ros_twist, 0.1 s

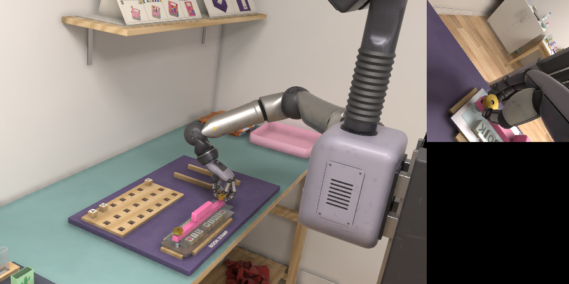R 427 -240 82, 1 0 -100, -99 -14 -1, 17, tips 12 24 104, 20 54 106, 5 53 105, -8 36 47. Base. Camera -90 898 726, 41 -84 -36, -87 -48 11

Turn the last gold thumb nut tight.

twist: {linear: {x: 0.000, y: 0.000, z: 0.000}, angular: {x: 0.01, y: 0.07, z: -2.10}}
gripper: {position: 0.002}
thumb: {thumb_x: 0.000, thumb_y: 0.000, thumb_z: 0.000}
index: {index_x: 0.000, index_y: 0.000, index_z: 0.000}
middle: {middle_x: 0.000, middle_y: 0.000, middle_z: 0.000}
ring: {ring_x: 0.000, ring_y: 0.000, ring_z: 0.000}
cmd_vel: {linear: {x: 0.000, y: 0.000}, angular: {z: 0.00}}
